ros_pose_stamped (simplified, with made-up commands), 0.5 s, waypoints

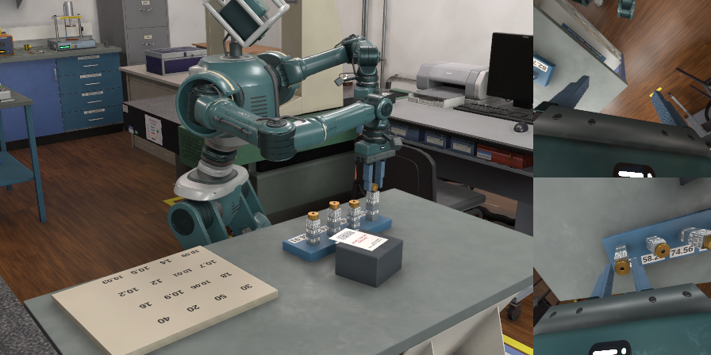R 489 -129 127, -1 0 -100, -44 -90 0, 32. L 381 169 210, 0 0 -100, 0 100 0, 110. Base. Camera 879 -1665 678, -39 86 -32, 91 41 -1
right_pose: {position: {x: 0.4894, y: -0.1292, z: 0.1265}, orientation: {x: 0.974, y: -0.225, z: -0.004, w: 0.001}}
right_gripper: {position: 0.0318}
left_pose: {position: {x: 0.3809, y: 0.1690, z: 0.2097}, orientation: {x: -0.001, y: 1.000, z: 0.000, w: 0.000}}
left_gripper: {position: 0.1100}
base: {forward: 0.0000, left: 0.0000, turn_left: 0.000}

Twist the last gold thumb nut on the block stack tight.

right_pose: {position: {x: 0.4893, y: -0.1296, z: 0.1263}, orientation: {x: 0.958, y: 0.288, z: -0.002, w: -0.001}}
left_pose: {position: {x: 0.3809, y: 0.1689, z: 0.2096}, orientation: {x: -0.001, y: 1.000, z: 0.000, w: 0.000}}
base: {forward: -0.0001, left: -0.0001, turn_left: 0.000}
